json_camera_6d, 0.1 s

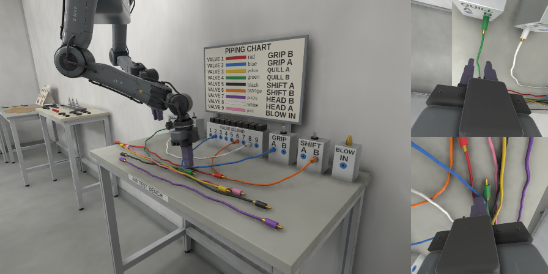R -59 92 862, 12 97 20, -59 23 -77, 0. L -243 -100 1257, 14 93 35, 70 16 -70, 27. Base. Camera 344, -3 -96 -26
{"right": {"position": [-0.059, 0.092, 0.862], "rotation": [0.798, 0.030, -0.602, -0.592, 0.229, -0.773], "gripper": 0.000}, "left": {"position": [-0.243, -0.100, 1.257], "rotation": [0.703, -0.341, 0.624, 0.698, 0.162, -0.698], "gripper": 0.027}, "base": [0.000, 0.000, 0.000]}

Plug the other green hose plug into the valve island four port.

{"right": {"position": [-0.058, 0.066, 0.841], "rotation": [0.752, -0.056, -0.657, -0.633, 0.221, -0.742], "gripper": 0.040}, "left": {"position": [-0.242, -0.101, 1.257], "rotation": [0.703, -0.342, 0.624, 0.698, 0.161, -0.698], "gripper": 0.027}, "base": [0.000, 0.000, 0.000]}
